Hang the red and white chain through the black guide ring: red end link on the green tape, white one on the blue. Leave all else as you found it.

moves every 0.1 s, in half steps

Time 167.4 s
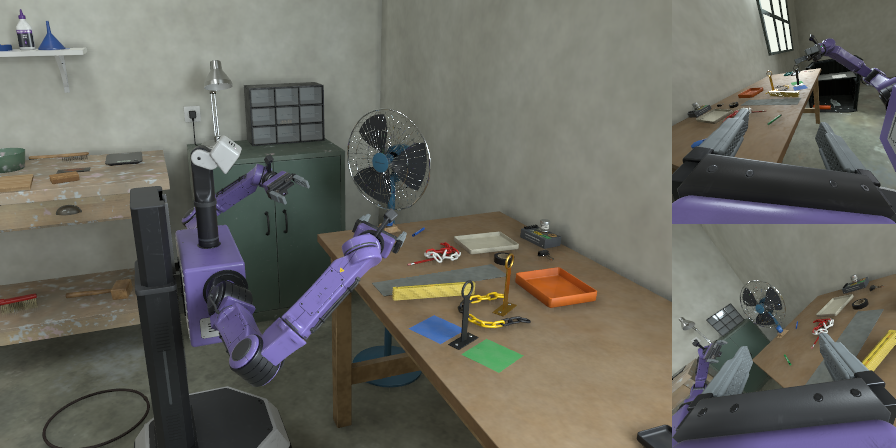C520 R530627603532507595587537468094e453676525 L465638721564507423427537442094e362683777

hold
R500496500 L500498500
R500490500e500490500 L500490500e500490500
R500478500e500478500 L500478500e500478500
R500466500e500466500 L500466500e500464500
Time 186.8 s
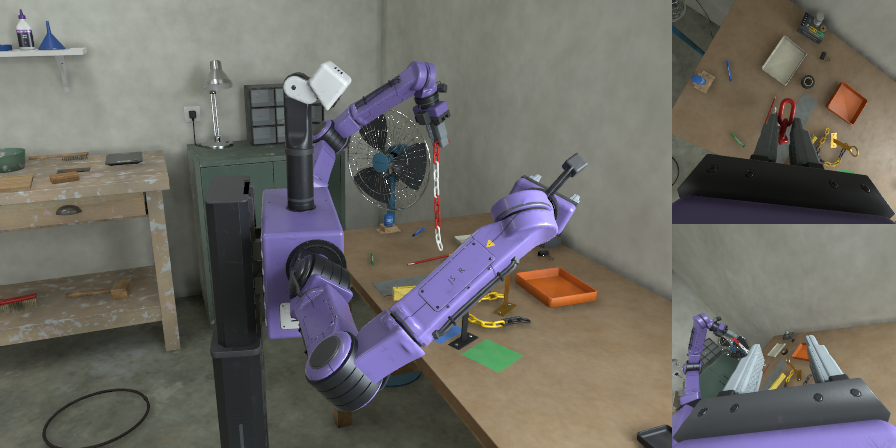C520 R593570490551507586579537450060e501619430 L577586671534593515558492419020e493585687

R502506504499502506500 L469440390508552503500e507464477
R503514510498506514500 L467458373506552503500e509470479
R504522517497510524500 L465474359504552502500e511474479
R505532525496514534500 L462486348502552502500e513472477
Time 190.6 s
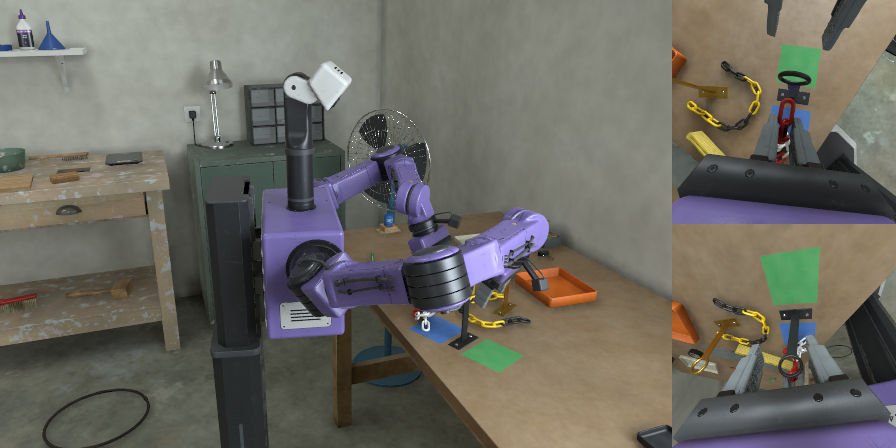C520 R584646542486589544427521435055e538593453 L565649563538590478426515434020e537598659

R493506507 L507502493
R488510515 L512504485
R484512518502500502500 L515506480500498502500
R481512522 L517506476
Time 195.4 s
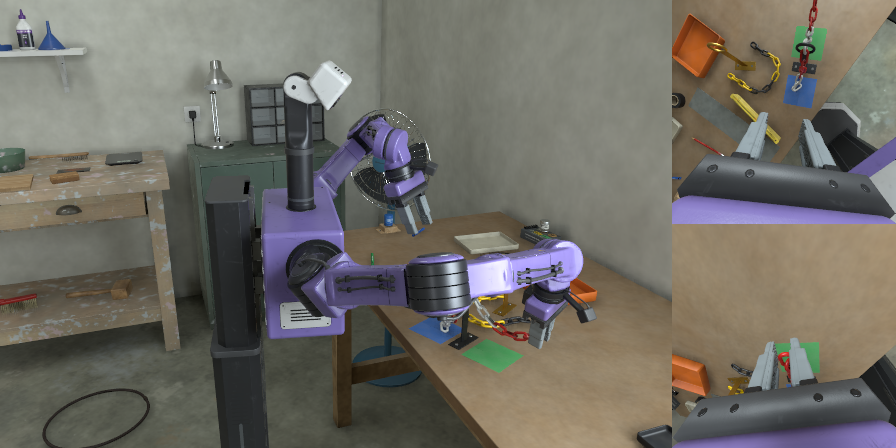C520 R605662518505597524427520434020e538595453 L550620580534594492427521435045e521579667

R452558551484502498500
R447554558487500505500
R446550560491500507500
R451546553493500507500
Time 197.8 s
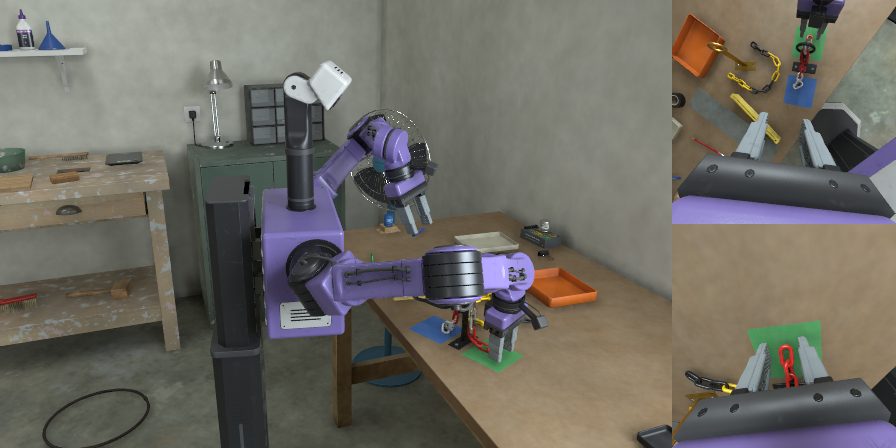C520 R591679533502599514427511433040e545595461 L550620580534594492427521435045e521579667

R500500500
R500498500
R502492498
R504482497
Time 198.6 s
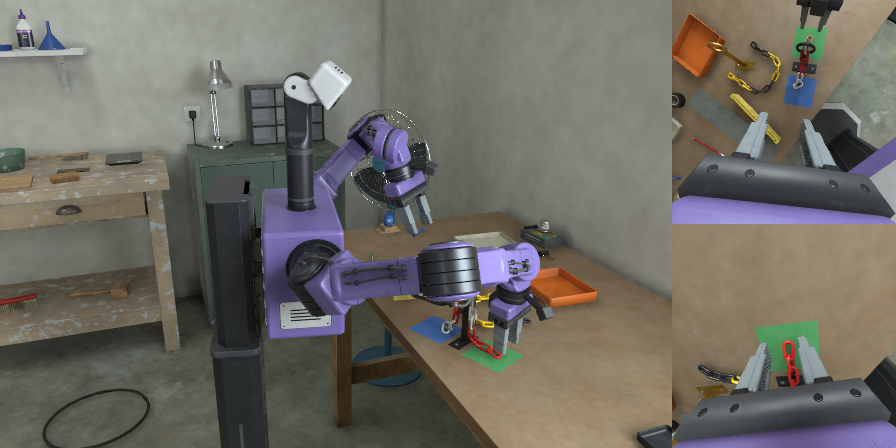C520 R593671531502599514427511433040e543593459 L550620580534594492427521435045e521579667

R521386474
R523374473
R523366473
R525364473
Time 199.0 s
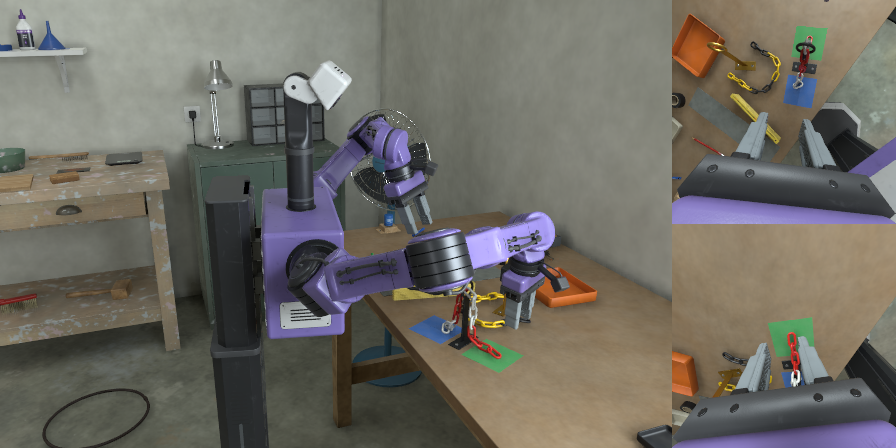C520 R597654527502599514427511433040e539587458 L550620580534594492427521435045e521579667

R523374475
R521390478
R514418484
R511442489
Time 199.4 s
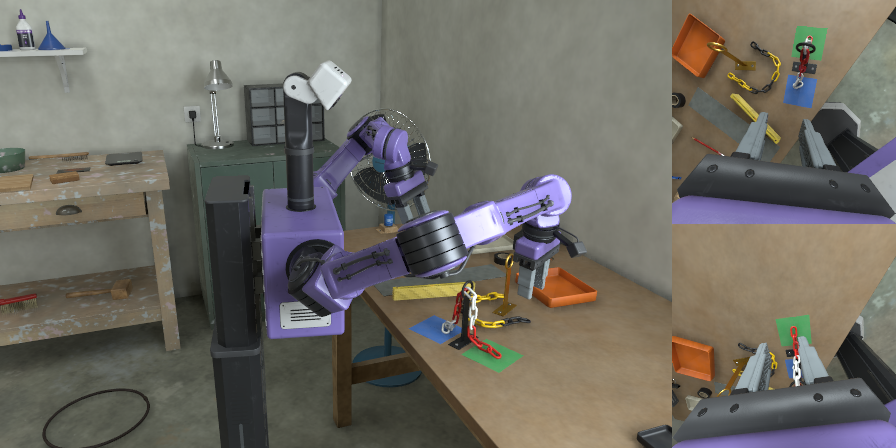C520 R600634523502599514427511433040e536581460 L550620580534594492427521435045e521579667

hold
R502486496
hold
R500498500
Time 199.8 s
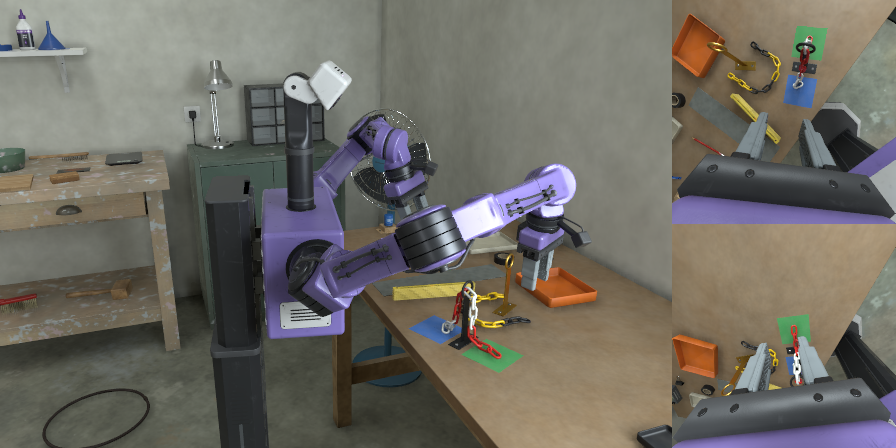C520 R601629522502599514427511433040e536579461 L550620580534594492427521435045e521579667

hold
hold
R500500500
hold
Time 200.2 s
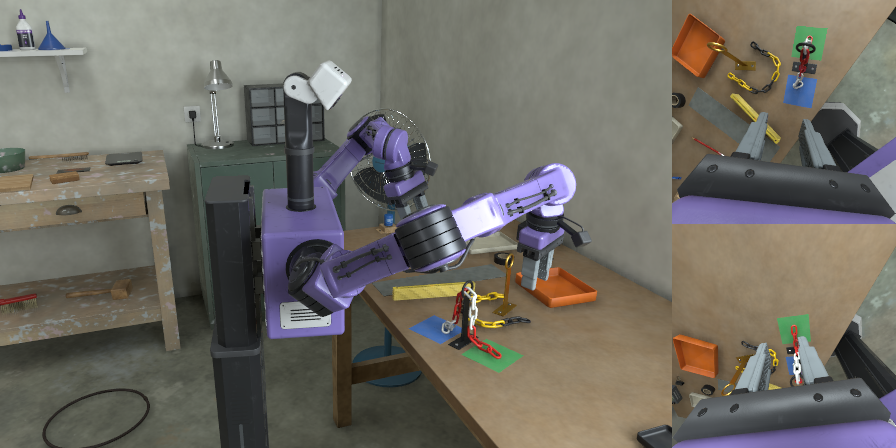C520 R602629522502599514427511433040e536579461 L550620580534594492427521435045e521579667

hold
hold
hold
hold
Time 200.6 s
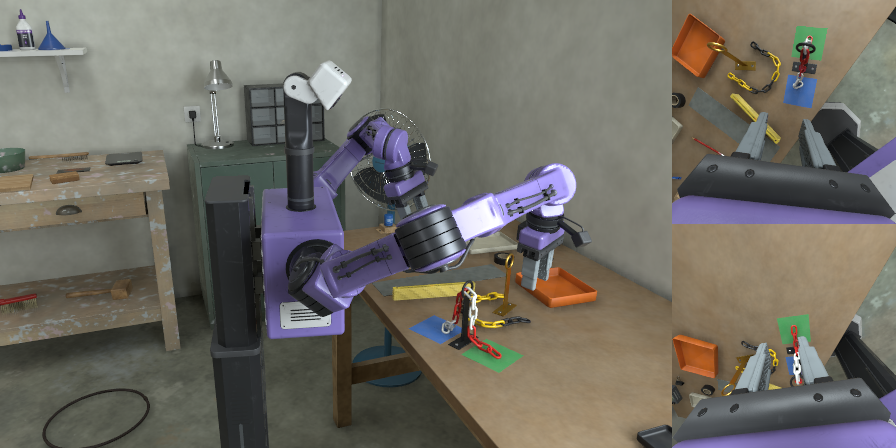C520 R602629522502599514427511433040e536579461 L550620580534594492427521435045e521579667

done
